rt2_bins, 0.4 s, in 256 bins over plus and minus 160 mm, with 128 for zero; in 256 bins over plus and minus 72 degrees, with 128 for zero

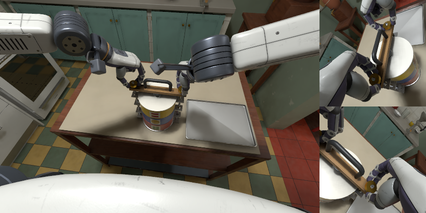R 448 -28 240, 0 0 -100, 99 17 0, 21, tips 12 26 124, 24 61 125, 6 63 125, -10 40 60, -21 40 54. L 451 147 242, 0 0 -100, -60 80 0, 21, tips 15 -29 124, 24 -65 125, 6 -65 125, -10 -42 56, -22 -42 51. Base. Head 7 56. Camera 121 9 603, 56 7 -83, 13 -99 0

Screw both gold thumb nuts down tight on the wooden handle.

0 128 129 128 128 128 94 244 130 136 124 127 126 126 128 123 126 128 129 127 128 128 127 128 128 128 128 128 128 239 129 128 128 128 128 128 128 128 128 128 127 128 128 128 128 128 128 128 128 128
